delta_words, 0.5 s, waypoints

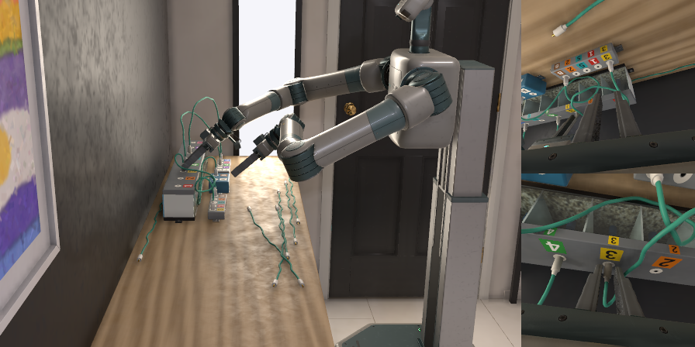R -280 688 2380, -71 70 -1, 1 0 -100, 22. L -79 652 2183, -72 67 18, -25 0 -97, 22. Base. Camera 827, 0 29 96, 100 -1 0

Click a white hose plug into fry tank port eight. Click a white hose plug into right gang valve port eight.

R right 17 up 14 tipaway 0 L down 1 B500500500
